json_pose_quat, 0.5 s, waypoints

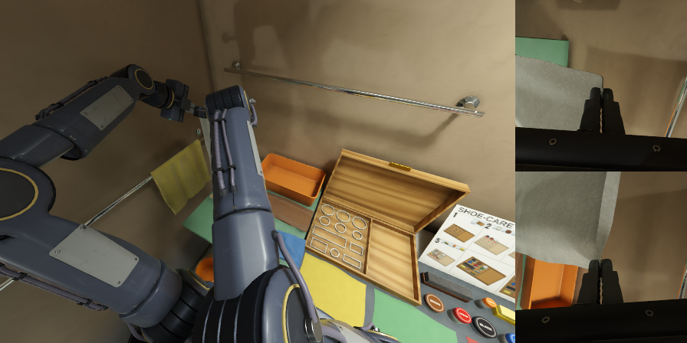R 507 187 456, 78 15 -61, 60 11 79, 3. L 562 388 457, 78 -12 -62, 61 -10 79, 2. Base. Head 15 45. Camera 50 24 736, 68 18 -71, 26 -97 0
{"right": {"position": [0.507, 0.187, 0.456], "rotation": [0.282, 0.572, 0.691, 0.339], "gripper": 0.003}, "left": {"position": [0.562, 0.388, 0.457], "rotation": [0.332, 0.684, 0.585, 0.283], "gripper": 0.002}, "base": [0.000, 0.000, 0.000], "head": [0.260, 0.787]}

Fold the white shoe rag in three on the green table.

{"right": {"position": [0.508, 0.187, 0.456]}, "left": {"gripper": 0.003}, "head": [0.263, 0.786]}
